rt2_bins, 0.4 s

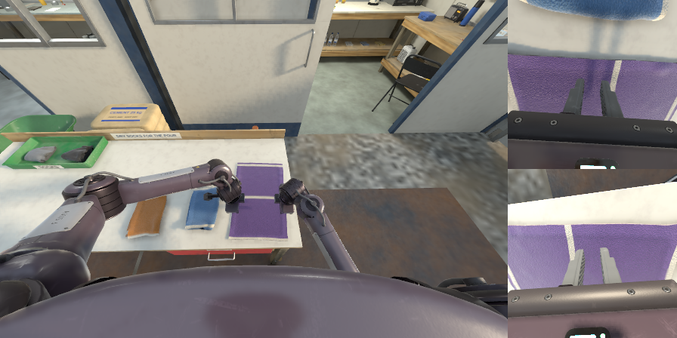R 435 -125 899, 21 0 -98, -98 1 -21, 22. L 438 81 899, 21 0 -98, 98 -1 21, 22. Base. Head 0 54. Camera 127 1 1595, 58 0 -81, 0 -100 0

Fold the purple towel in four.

0 179 119 132 129 161 127 205 181 130 132 129 162 126 203 128 128 128 128 128
